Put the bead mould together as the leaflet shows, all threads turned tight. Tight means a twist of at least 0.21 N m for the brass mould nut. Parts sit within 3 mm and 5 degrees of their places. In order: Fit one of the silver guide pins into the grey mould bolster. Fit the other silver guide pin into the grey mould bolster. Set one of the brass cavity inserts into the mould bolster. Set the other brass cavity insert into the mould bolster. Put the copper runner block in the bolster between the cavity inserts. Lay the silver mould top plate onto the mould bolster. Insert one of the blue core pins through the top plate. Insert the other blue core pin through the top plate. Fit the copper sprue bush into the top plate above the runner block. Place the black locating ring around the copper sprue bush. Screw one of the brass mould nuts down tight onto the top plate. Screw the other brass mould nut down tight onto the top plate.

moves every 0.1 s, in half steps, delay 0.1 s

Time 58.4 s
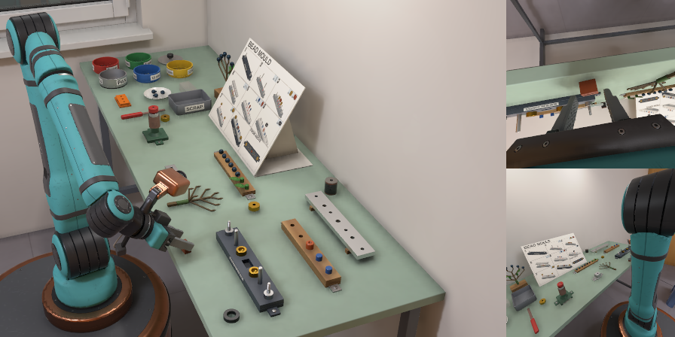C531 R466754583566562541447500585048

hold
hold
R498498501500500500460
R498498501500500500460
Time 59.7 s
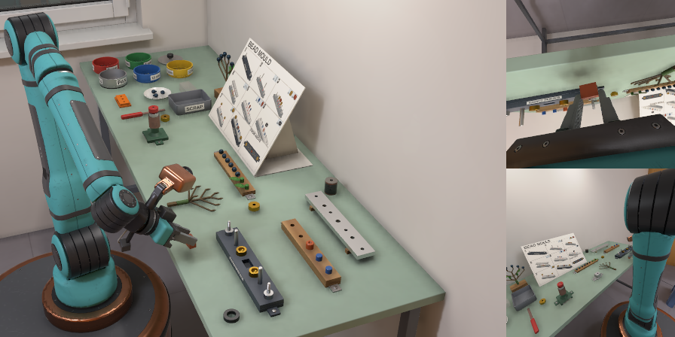C531 R473747580567563539450500587029

R626466440500516497500
R627472439500516497500
R621484441500516497500
R608498446500514497500
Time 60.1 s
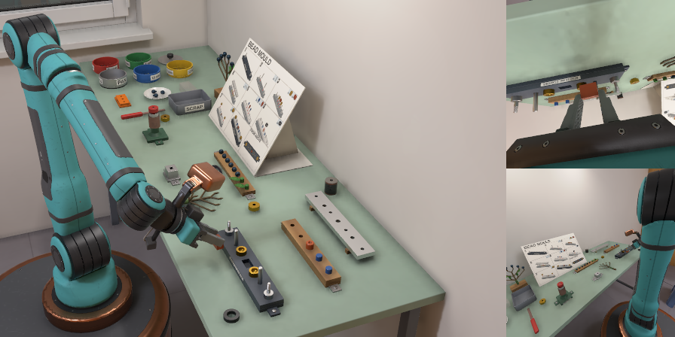C531 R492742571570563534457500590029

R580522460
R552536475500508500500
R525534486
R509522495
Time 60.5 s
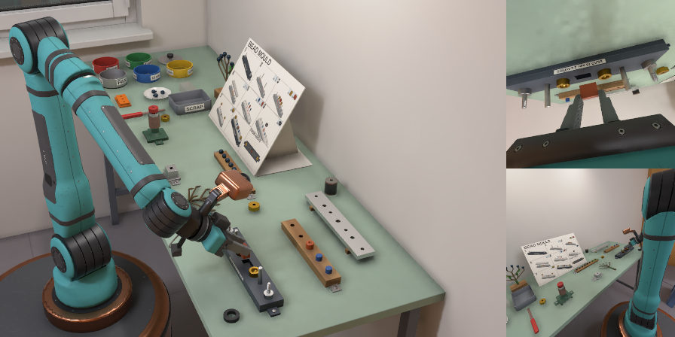C531 R505745565572563530461500592029

R500508500
R498500501499500498500
hold
hold
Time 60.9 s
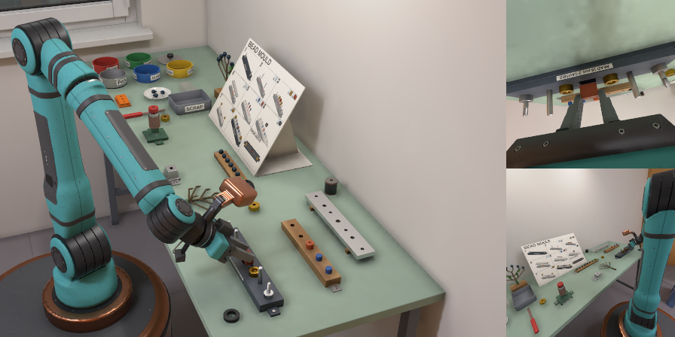C531 R505747564572563529462500593029

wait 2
R498500501
R498504501
R498508501
R497510500
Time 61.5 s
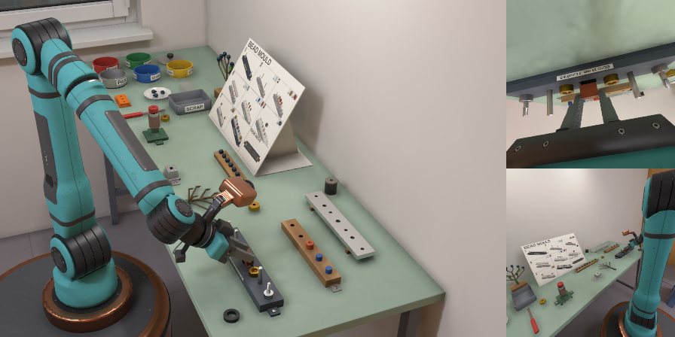C531 R506748564572563529462500593029

R496512501
R496514501
R497514502
R498516501
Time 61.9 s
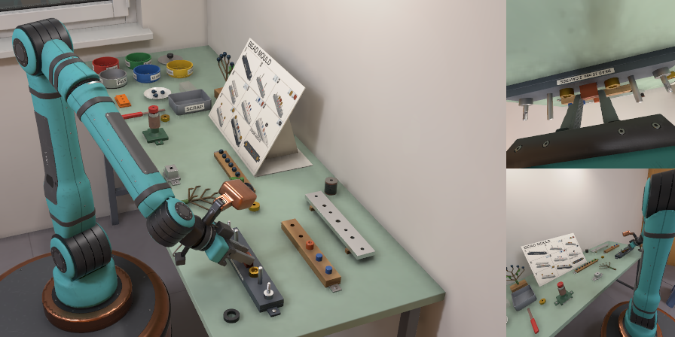C531 R505750564572562529462500593029

R498512501
R498508501
hold
hold
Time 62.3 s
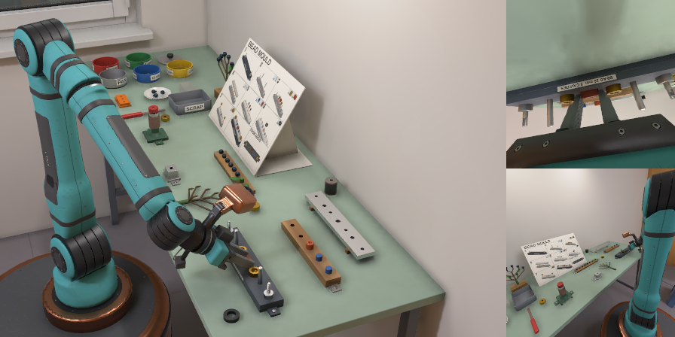C531 R505752564572562529462500593029

R498498501
hold
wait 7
R498498501500500500510
R498498501500500500505
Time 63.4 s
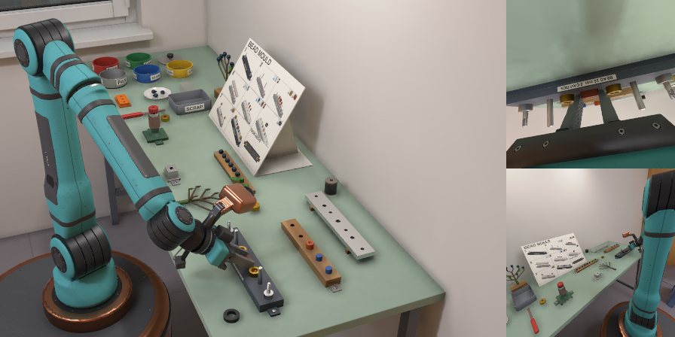C531 R505752564572563529462500593031

hold
hold
R498490501
R502468506498496501500
R511448514497488505500
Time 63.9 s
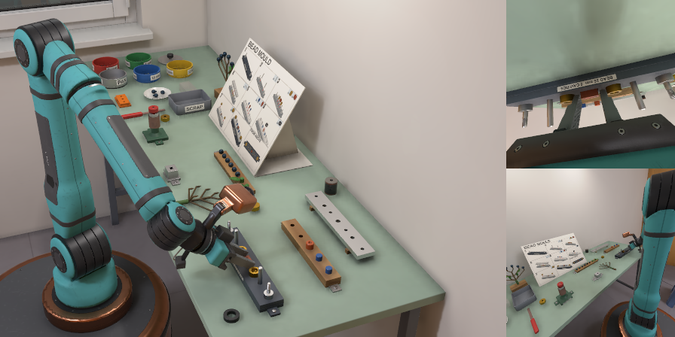C531 R506751564572563530462500593034

R533444533493472513500
R553454552487454523500
R572472566482440529500
R579486572478434530534
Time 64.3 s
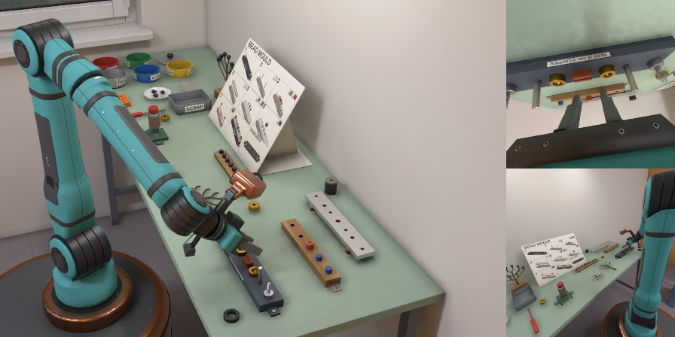C531 R512744570560571538446500584034

R581496574475430530500
R581500574471430528500
R582502573468430525500
R584502572466430521500
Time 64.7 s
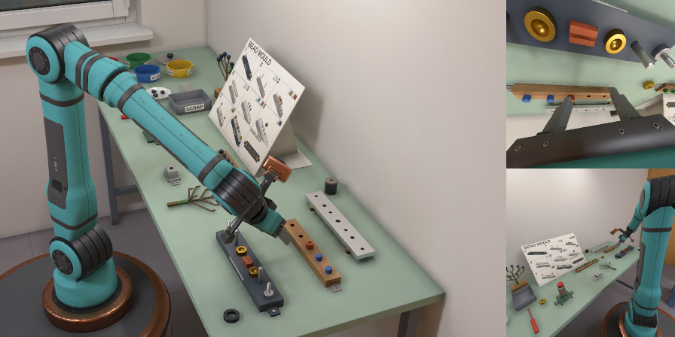C531 R525744581532584544419500559068

R584500569466430519500
R586500568464430516500
R587500566463430511500
R589500565462430507500
